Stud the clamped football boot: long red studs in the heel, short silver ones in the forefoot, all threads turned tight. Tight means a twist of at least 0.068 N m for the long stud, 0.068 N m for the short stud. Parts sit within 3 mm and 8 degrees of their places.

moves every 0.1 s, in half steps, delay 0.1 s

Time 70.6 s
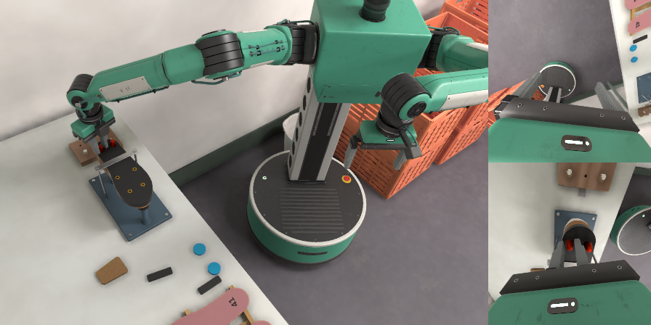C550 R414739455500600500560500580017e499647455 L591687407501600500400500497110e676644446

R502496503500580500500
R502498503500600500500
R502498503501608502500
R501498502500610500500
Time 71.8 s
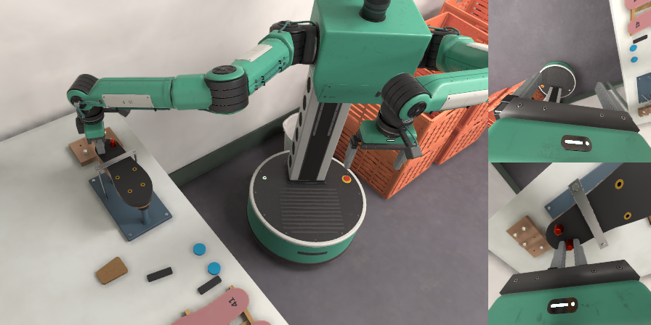C550 R414739454500600499518499402016e504665445 L591687407500600500400500497110e675644446

R501498504500610500500
R502498503500610500500
R501498504500610500500
R501498504502610499500
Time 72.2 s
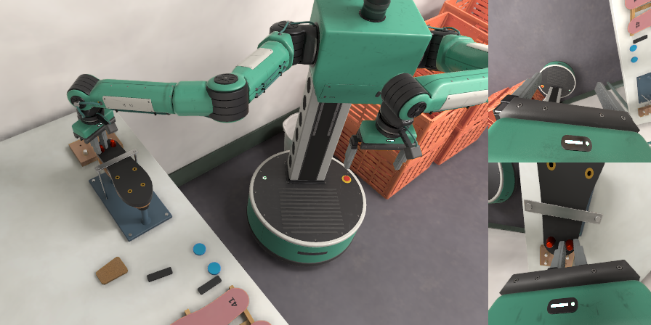C550 R414739454500600499439499421016e505670443 L591687407501600500400501497110e676644446

R501498504502610499500
R501498504500610500500
R504498505500610500500
R504498505500608500500
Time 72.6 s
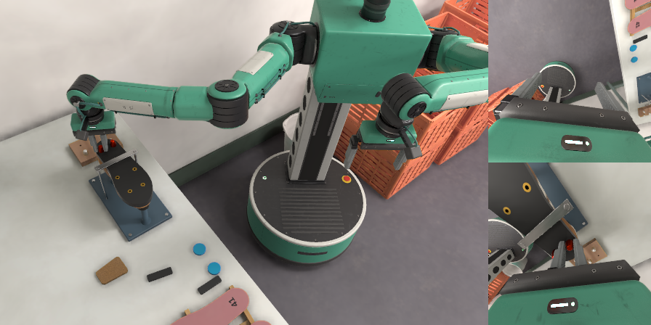C550 R414740454500600499400500492016e505674442 L591687407500600500400500497110e676644446

R504498505500598500500
R504498505502586499500
R504498505502572499500
R502498503500554500500
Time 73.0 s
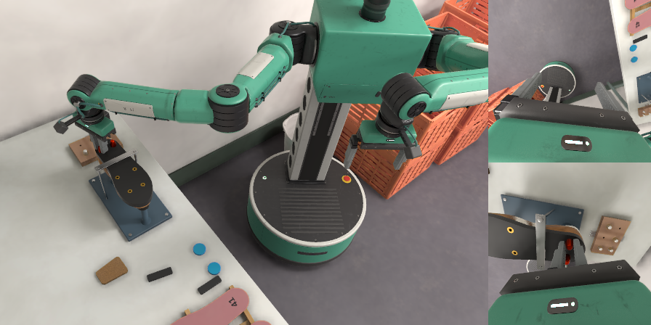C550 R414740455500600500419500558017e505677441 L591687407500600499400500497110e676644446

R501498502498538501500
R501498502498528501500
R501498502500514500500
hold
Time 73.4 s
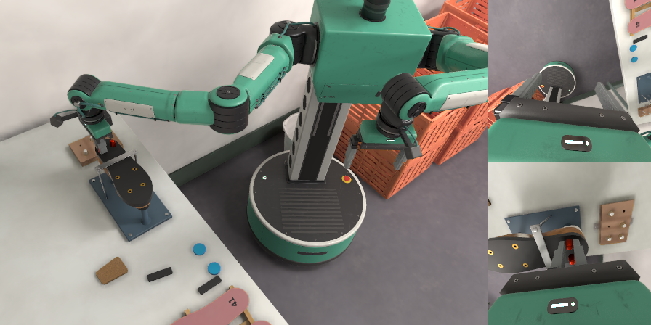C550 R414740455499600500437500578016e506677441 L591687407500600500400500497110e676644446

hold
R501498502500528500500
R501498502500556500500
R502498503498564501500
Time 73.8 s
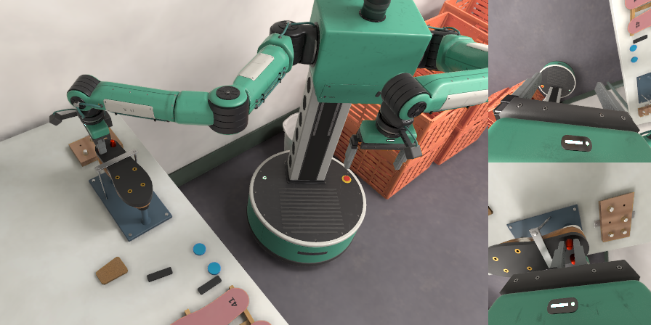C550 R414740454500600500449500586017e505678441 L591687407500600500400500497110e675644446

R502498503498560501500
R502498503500544500500
R502498503500528500500
R501498502500514500500
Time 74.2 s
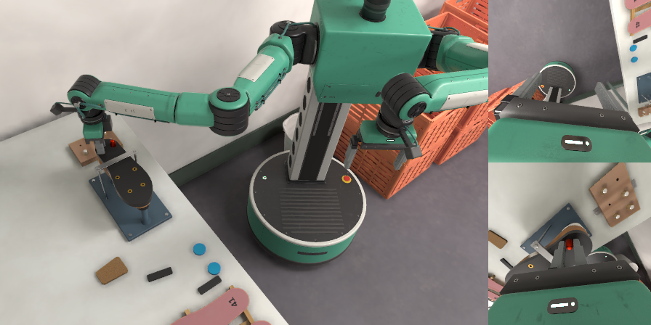C550 R414740454500600500485500599016e506679441 L591687407500600500400500497110e675644446

hold
hold
R500498503500484500510
R501498504500460500508
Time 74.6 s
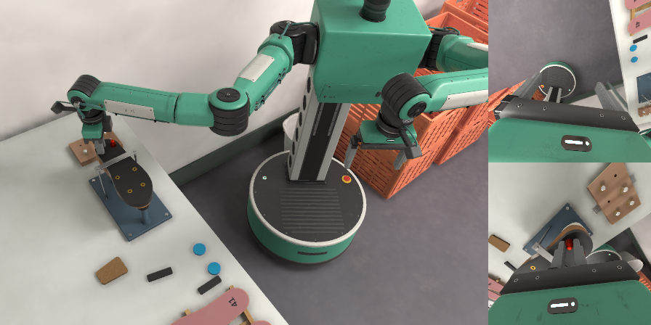C550 R414740454500600500488500599016e506679441 L591687407500600500400500497110e675644446

R502498503500430500500
R503496500500404500500
R503496500500392500500
R502496503500392500500
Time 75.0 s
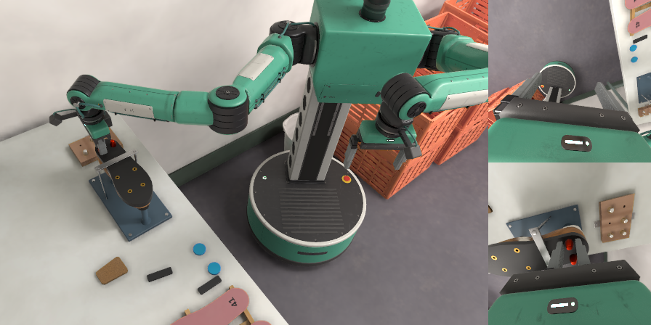C550 R414740455500600500435500576024e505678441 L591687407501600500400500497110e675644446

R502496503500402500500
R501496502498420501485
R501496502498468501500
R502498503500520500500
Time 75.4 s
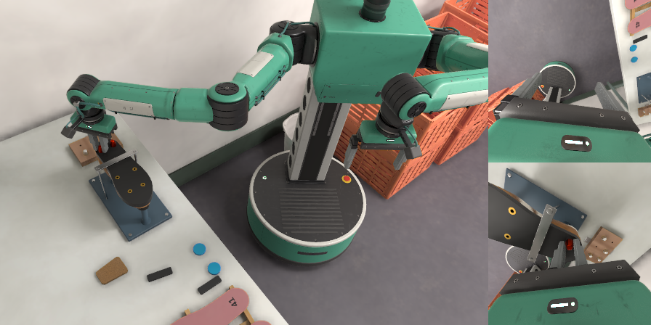C550 R414740455500600499402500521016e505675442 L591687407501600500400500497110e676644446

R502498503500560500500
R501498502500584500500
R501498502500590500500
R501498502500582500500
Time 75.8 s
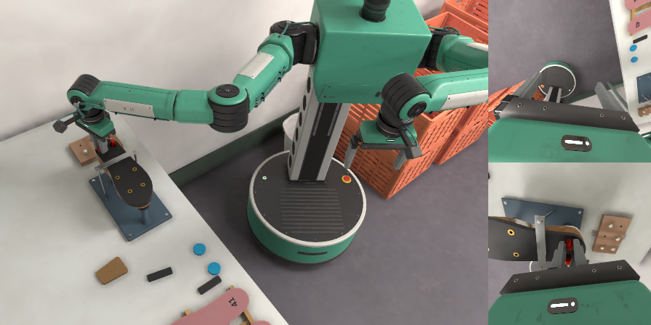C550 R414740455500600500423500563017e505677441 L591687407500600500400500497110e676644446

R502498503500560500500
R502498503500534500500
R502498503500516500500
hold
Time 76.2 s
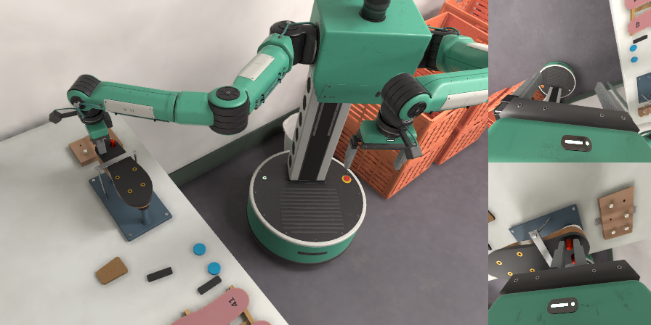C550 R414740455500600500452500588016e505678441 L591687407500600500400500497110e676644446

hold
R501496502500500500511
R501494502
R501488502
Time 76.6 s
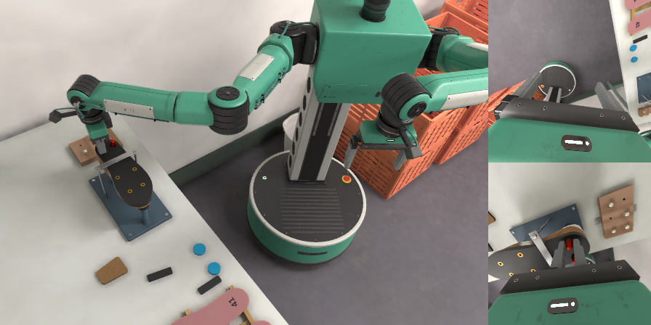C550 R414740455500600500452500588026e505678441 L591687407500600500400500497110e675644446

R502478503498496501500
R502462503498472501500
R501448507500446500500
R498444527500420500500
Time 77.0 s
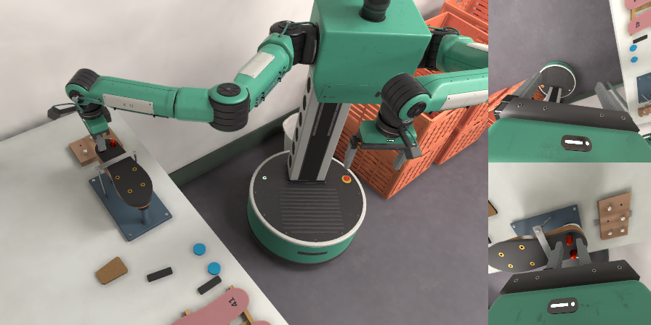C550 R414734455500600499440500580027e506676441 L591687407501600500400500497110e676644446

R493450549500402500500
R489472567500396500500
R488492578500394500500
R488508581501394502500e470476524
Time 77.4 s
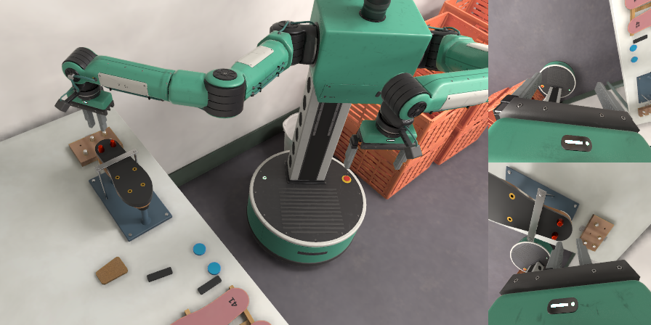C550 R412726466500600499402500520027e502668445 L591687407500600500400500497110e675644446

R488516581501392502500
R488526576500392500500
R489538570500394500500
R490552559500394503500
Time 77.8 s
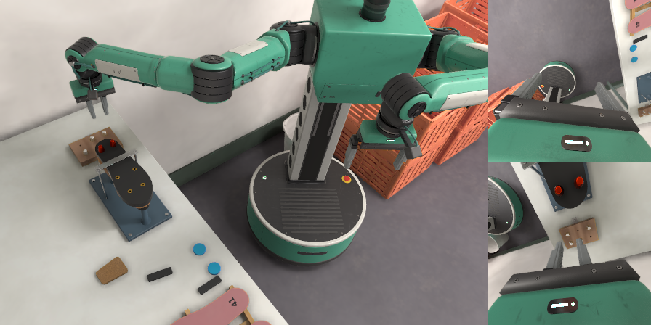C550 R409731483501600500418500442027e495663451 L591687407500600500400500497110e675644446

R494562548500394503500
R497568535501394502500
R499572524501394502500
R498576514500394500500
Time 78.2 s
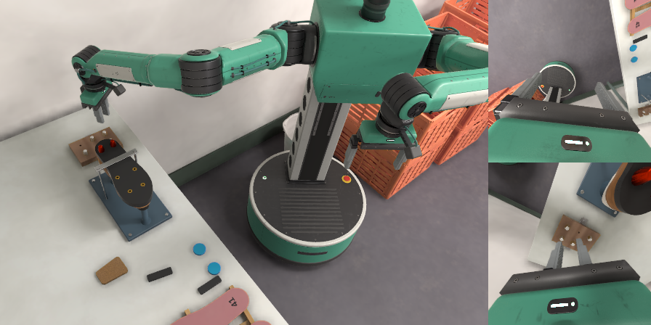C550 R407746492500600500485500401027e488662456 L591687407500600500400500497110e676644446

R499576508500394500500
R501568504498392501500
R504554502498396501500
R504536502498416501500
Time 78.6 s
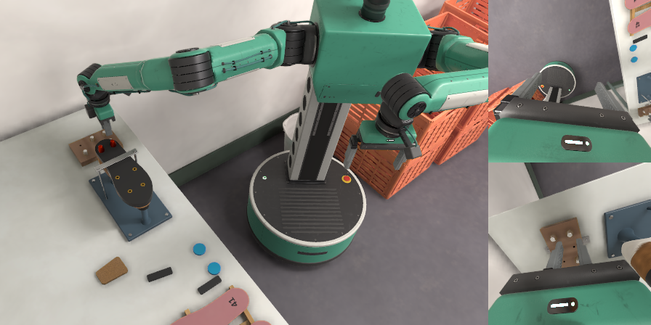C550 R406762493500600500561500421027e482664460 L591687407501600500400500497110e676644446

R503522500500440500500
R501510502501468502500
hold
hold
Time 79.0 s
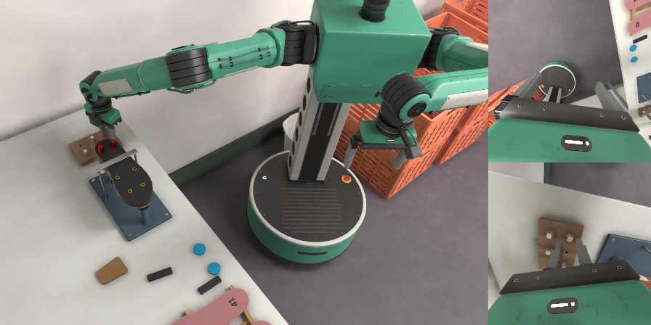C550 R406767493500600500586500449027e480664463 L591687407500600500400500497110e676644446

hold
R502502503
R502510503
R502522503
R502528503
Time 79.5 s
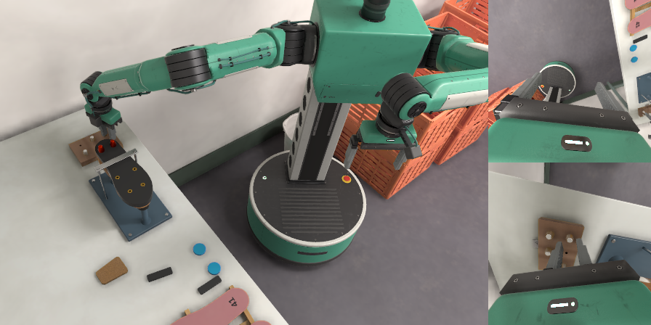C550 R407768493500600500586500449027e479665463 L591687407500600500400500497110e676644446

R502524503
R501514502
R503506500
hold
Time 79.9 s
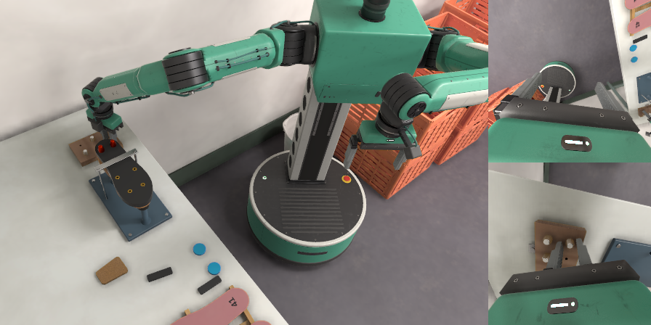C550 R406773493500600500586500449027e478667463 L591687407501600500400500497110e676644446

hold
R502496503499500498482
hold
hold
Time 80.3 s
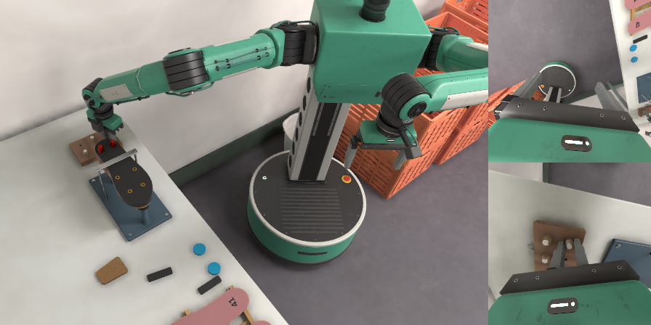C550 R407774493500600500586499449016e478667464 L591687407500600500400500497110e676644446

hold
hold
R501498502
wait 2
R502482503
R502462503501500502500
R501434502
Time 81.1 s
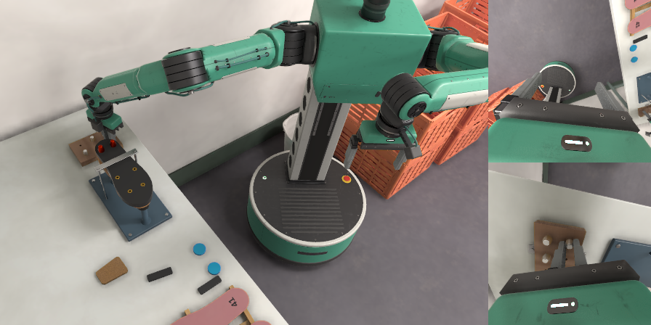C550 R407773493500600500586499449016e478667464 L591687407501600500400501497110e676644446

R503410500500496500500
R504394499500484500500
R506390498500470500500
R510392487500456500500
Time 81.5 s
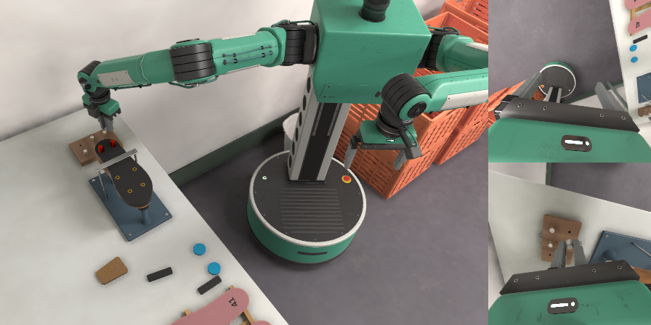C550 R407755493500600500589500453016e483657462 L591687407501600500400501497110e676644446

R519396472500446500500
R531408452500442500500
R542422437499440498500
R549444423499440498500
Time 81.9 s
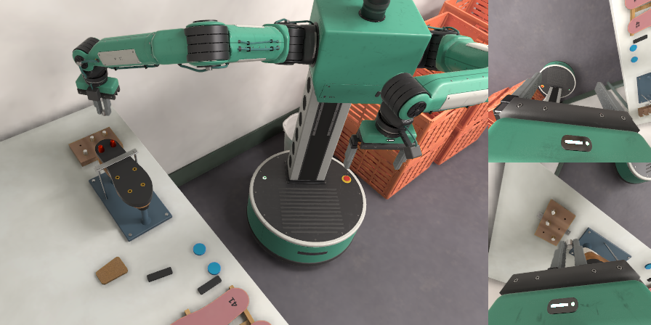C550 R411732487499600500600501490016e493644461 L591687407501600500400501497110e675644445

R554464414500440500500
R557482411500442500500
R559492407500442500500
R559496407500442500500
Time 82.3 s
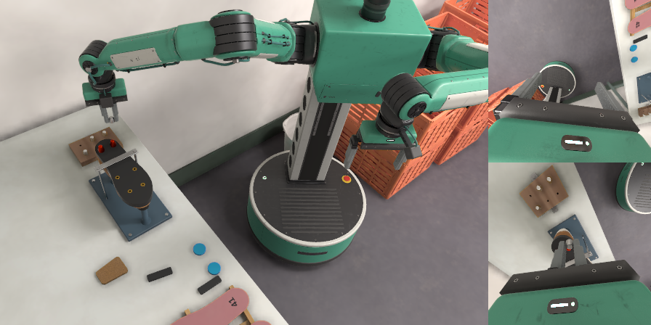C550 R422724468499600500594501535016e508635457 L591687407501600500400501497110e675644446

R559498407499440498500
R556504413499440498500
R549510423500444500500
R533518448498454501500e520508487
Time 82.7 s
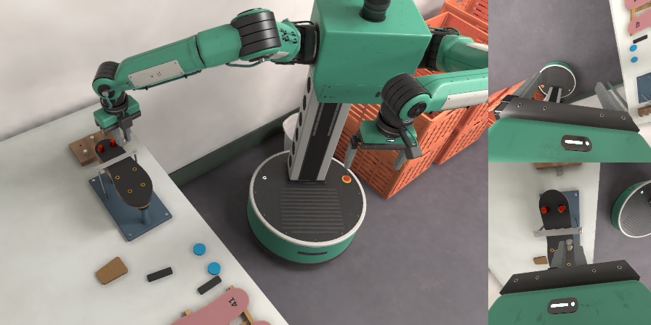C550 R435724448500600500568500573016e519632454 L591687407501600500400500497110e675644446

R519522475497468500500
R507514492499484498500
R503504500
hold
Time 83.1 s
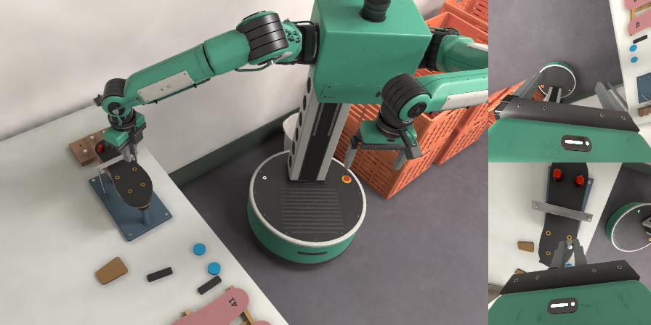C550 R439729440500600500548500588016e522633452 L591687407501600500400500497110e675644446

hold
hold
hold
R503504500
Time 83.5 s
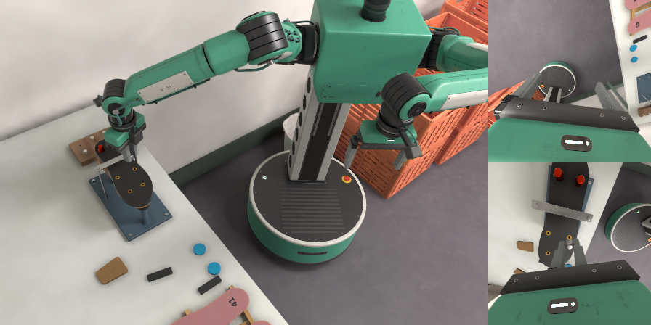C550 R439729440500600500548500588016e522633452 L591687407500600500400500497110e675644446

R504514499
R506520498
R508522497
R507522499
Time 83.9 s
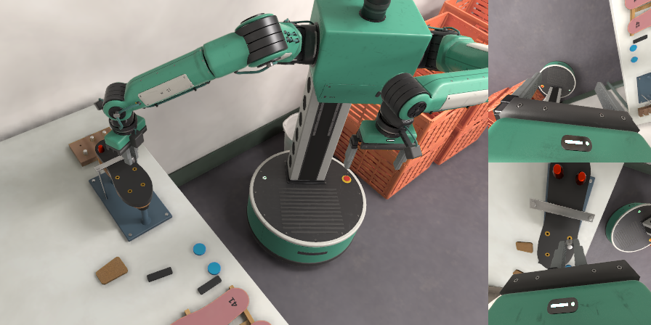C550 R440732439500600500548500588016e521634451 L591687407500600500400500497110e675644446

R504520502
R501516502
R501512502
R504506502
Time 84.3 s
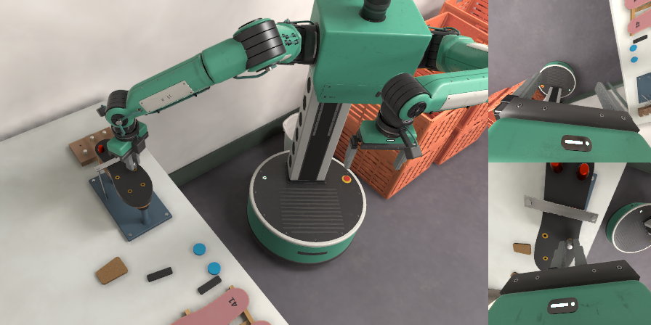C550 R440737439500600500548500588016e521637450 L591687407500600500400500497110e675644446

R504504502
hold
R501498502
hold
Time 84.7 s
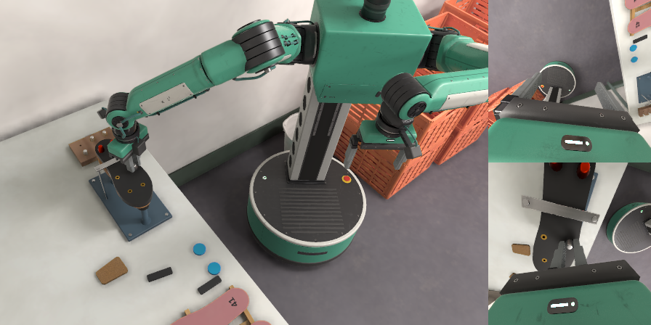C550 R440738439500600500548500588016e520637450 L591687407500600500400500497110e675644446

hold
R501498502498524501500
R501498502498554501500
R501498502501580502500
R501498502501600502500
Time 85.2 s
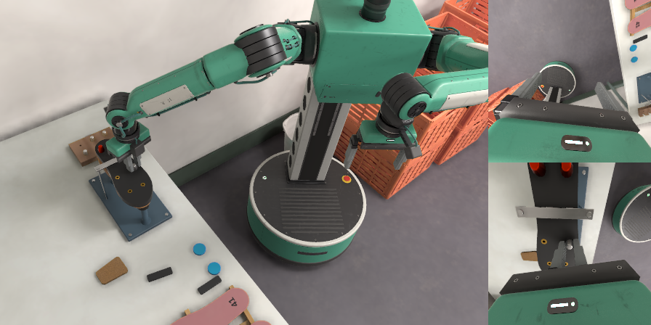C550 R441739439500600499570500572016e521639449 L591687407500600500400500497110e675644446

R501498502500608500500
R501498502500610500500
R501498502500610500500
R501500502500610500500
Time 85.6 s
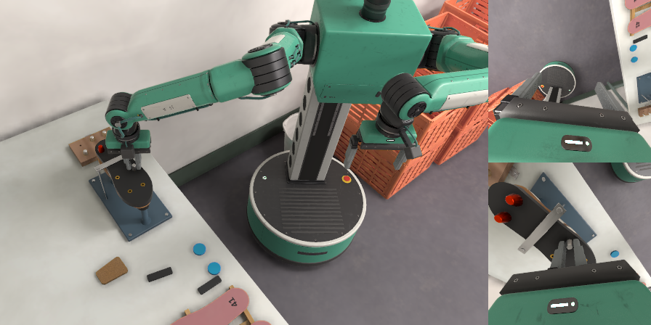C550 R441739439500600500600500498016e526647443 L591687407501600500400500497110e675644446

R501500502500610500500
R501500502501610502500
R501500502501610502500
R501500502500612500500
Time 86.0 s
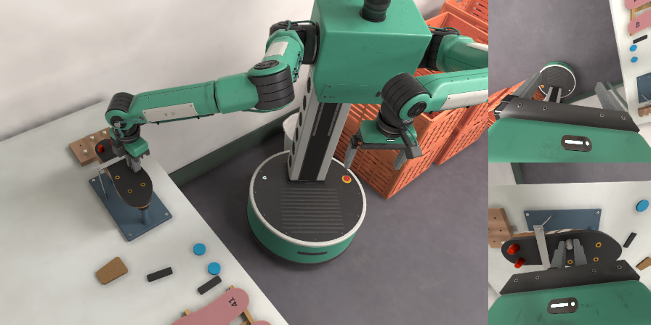C550 R441739439500600500565500424016e529655439 L591687407500600499400500497110e675644446

R501500502500610500500
R501500502500608500500
R501500502500608500500
R501500502500610500500
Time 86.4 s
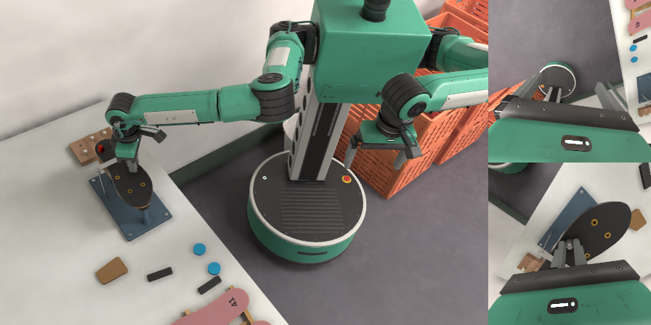C550 R441739439500600500488500401016e531662436 L591687407500600500400500497110e675644446

R502500503500610500500e505522493
R502500503500610500500
R502500503500610500500
R502500503500610500500
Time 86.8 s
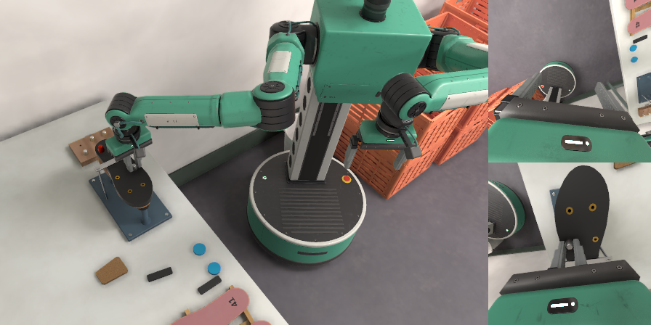C550 R441739439500600500418500443016e532667435 L591687407501600500400500497110e675644446

R502500503500610500500
R502500503499610498500
R502500503499610498500
R502500503500608500500
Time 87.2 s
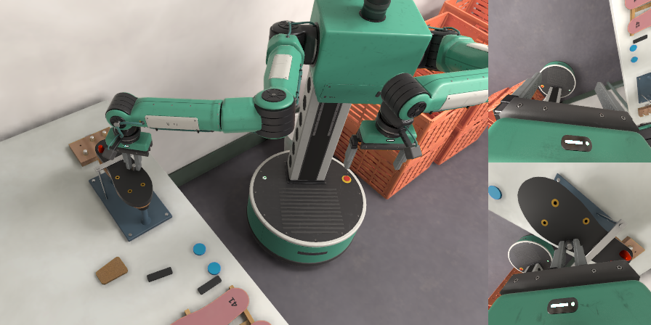C550 R441739439500600499403500523016e533672434 L591687407500600500400500497110e675644446

R502500503500604500500
R502500503499592498500
R502500503499560498500
R502500503499522498510
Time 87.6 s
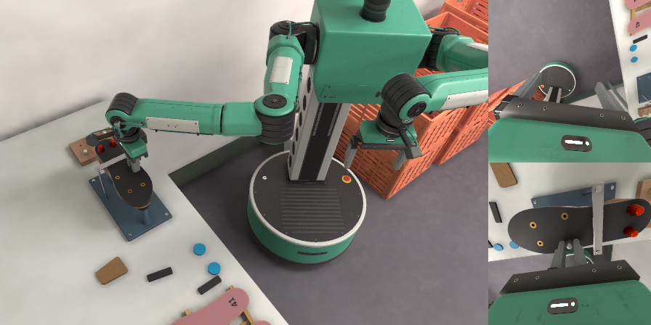C550 R441739439499600500441500581016e533675433 L591687407500600500400500497110e675644446

R502500503500480500508e498494501
R502500503500444500500
R502496503500416500500
R502496503500398500500
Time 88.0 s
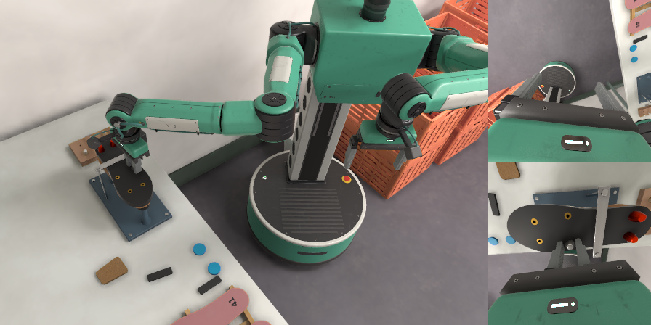C550 R441739439500600499424500565024e533674433 L591687407500600500400500497110e675644446

R501496502501390502500
R501496502501390502500
R502498503500390500500e495484504
R502498503500390500500
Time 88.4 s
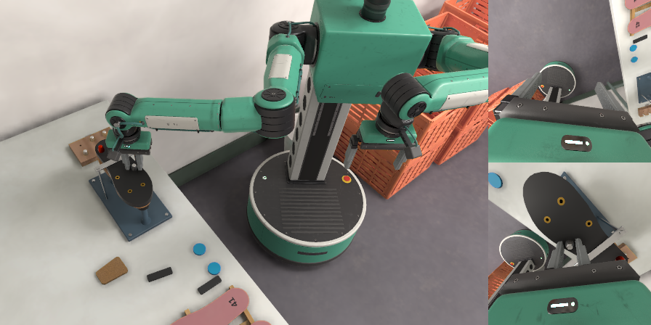C550 R441739439500600500401500489024e532671434 L591687407500600500400500497110e675644446

R501496502501390502500
R501496502501388502500e497478505
R502498503500390500500
R502496503500390500500
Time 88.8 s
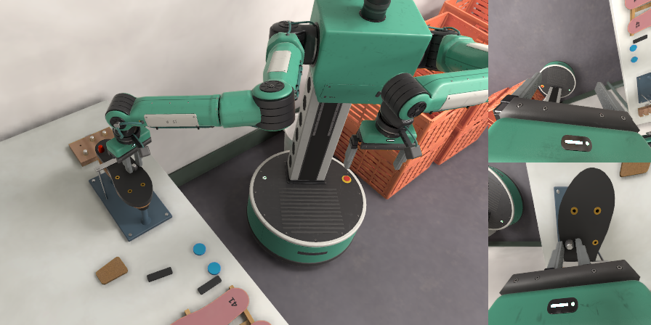C550 R441739439500600500442500418024e532666435 L591687407500600500400500497110e675644446

R502496503500390500500
R501496502498390501500
R501498502498392501500
R502496503500390500500
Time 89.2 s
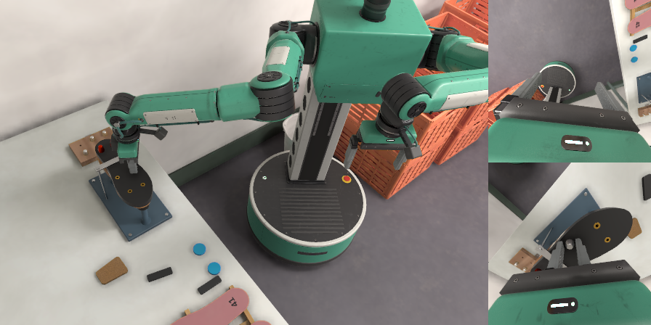C550 R441739439500600500521500402024e530661436 L591687407501600500400500497110e675644446

R502496503501390502500e491472512
R501496502500390500500
R501496502500390500500
R501496502498390501500
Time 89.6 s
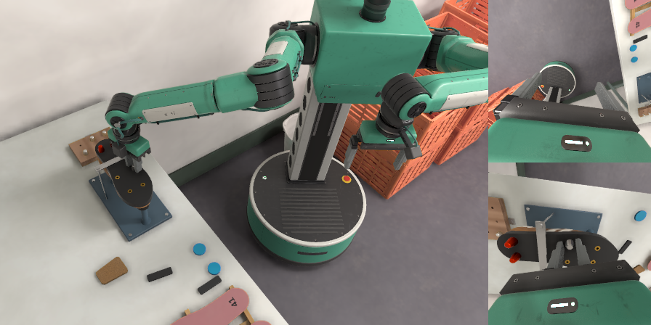C550 R441739439500600500587500451024e528654439 L591687407500600500400500497110e675644446

R502496503498390501500
R502496503500390500500
R501498502500390500500
R501498502500392500500
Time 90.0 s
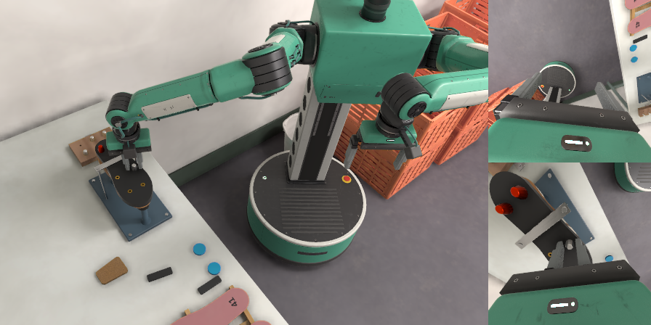C550 R441739439500600500595500532024e526647443 L591687407500600500400500497110e675644446

R502496503500396500500
R502496503500408500500
R501496502500442500500
hold
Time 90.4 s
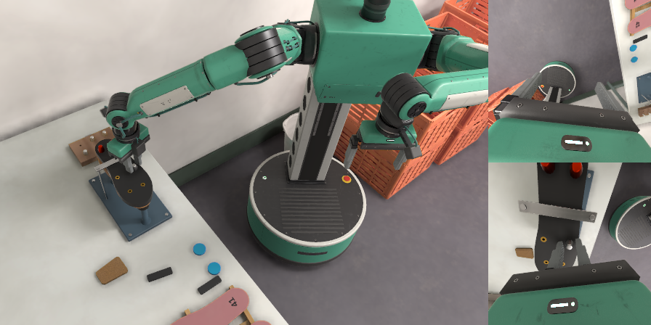C550 R440739439500600500550500586024e522639448 L591687407500600500400500497110e675644446

hold
hold
R502498503498526501486
R502498503498554501500
